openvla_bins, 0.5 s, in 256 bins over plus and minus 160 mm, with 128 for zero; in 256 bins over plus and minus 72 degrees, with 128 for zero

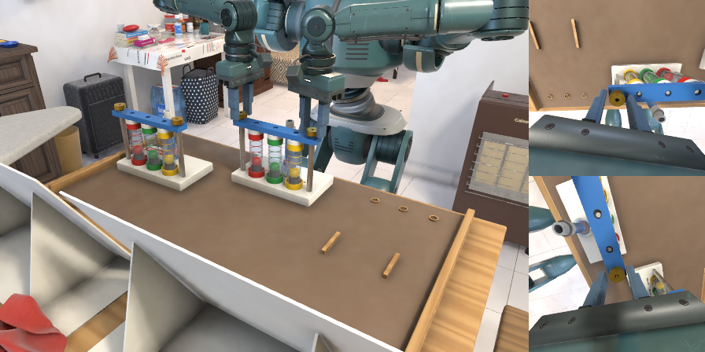R -53 -147 972, 0 88 47, -60 38 -71, 35. L 102 -99 883, 0 88 48, -66 -36 66, 35. Base. Camera 526, 0 -88 -48

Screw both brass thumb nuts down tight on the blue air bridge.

128 128 128 128 41 80 81 128 128 128 128 92 108 1 128 128 128
